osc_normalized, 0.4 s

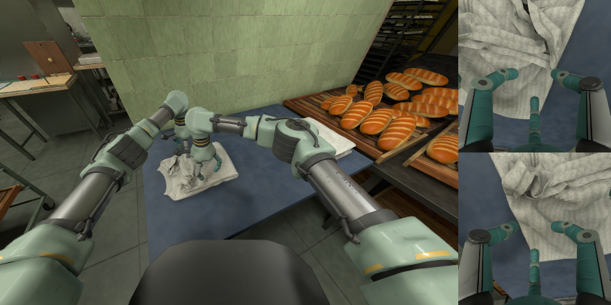R 530 97 81, 1 1 -100, 94 -33 1, 62, tips 0 -39 147, 34 20 147, -33 19 147. L 668 196 76, 0 0 -100, 33 94 0, 62, tips 0 39 147, 34 -19 147, -34 -20 147. Base. Head 0 42. Camera 111 1 564, 74 0 -67, 0 -100 0

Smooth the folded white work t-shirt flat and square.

[0.050, -0.064, -0.179, 0.000, 0.000, 0.000, 0.12, 0.000, 0.000, 0.000, 0.000, 0.000, 0.000, 0.000, 0.000, 0.000, 0.018, -0.063, -0.165, 0.000, 0.000, 0.000, 0.12, 0.000, 0.000, 0.000, 0.000, 0.000, 0.000, 0.000, 0.000, 0.000, 0.000, 0.000, 0.000, 0.000, 0.000]
